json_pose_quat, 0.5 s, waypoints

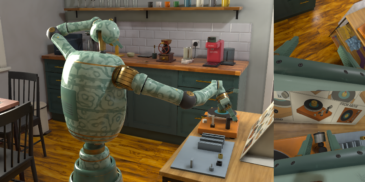R 581 -536 103, -3 -67 -74, -76 -46 45, 41. L 411 320 441, 66 -16 -73, -24 -97 0, 110. Base. Camera -807 -1450 724, 59 76 -28, 79 -62 -1
{"right": {"position": [0.581, -0.536, 0.103], "rotation": [0.334, 0.843, -0.398, 0.138], "gripper": 0.041}, "left": {"position": [0.411, 0.320, 0.441], "rotation": [0.042, 0.924, -0.113, 0.362], "gripper": 0.110}, "base": [0.000, 0.000, 0.000]}

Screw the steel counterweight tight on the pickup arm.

{"right": {"position": [0.580, -0.538, 0.101], "rotation": [-0.028, 0.784, -0.513, 0.348]}, "left": {"position": [0.410, 0.320, 0.441]}}
